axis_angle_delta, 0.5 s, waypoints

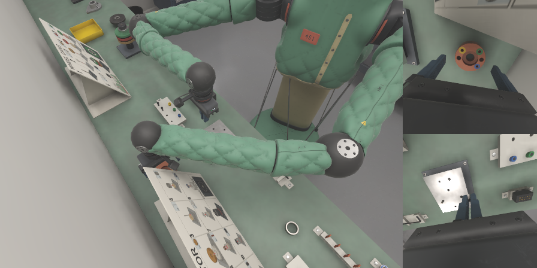R 584 -267 104, 0 0 -100, -40 -92 0, 6. L 815 -304 69, 0 0 -100, 92 -40 0, 106. Base. Camera 1000 23 809, -42 -32 -85, -51 86 -7

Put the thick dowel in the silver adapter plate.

right position: -0.3 3.5 -2.4; rotation: 1.00 -0.06 0.06 0.4; gripper: 0.0
left position: 0.0 0.0 0.0; rotation: 0.02 -0.14 -0.99 1.0
base: 0.0 0.0 0.0
